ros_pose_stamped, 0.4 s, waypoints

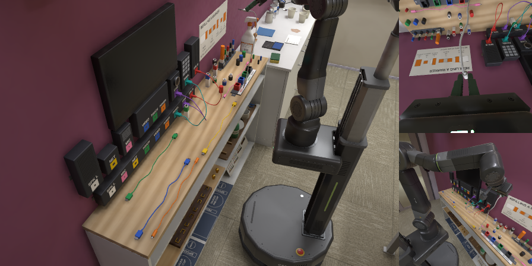R 405 -399 492, 69 -12 -71, 18 98 0, 11. Base. Camera 236 1217 1113, 19 -72 -67, -97 -25 0
pose: {position: {x: 0.4052, y: -0.3986, z: 0.4916}, orientation: {x: 0.082, y: 0.921, z: -0.034, w: 0.379}}
gripper: {position: 0.0114}
base: {forward: 0.0000, left: 0.0000, turn_left: 0.000}

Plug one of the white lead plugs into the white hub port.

gripper: {position: 0.0000}
base: {forward: 0.0186, left: 0.1055, turn_left: 0.002}
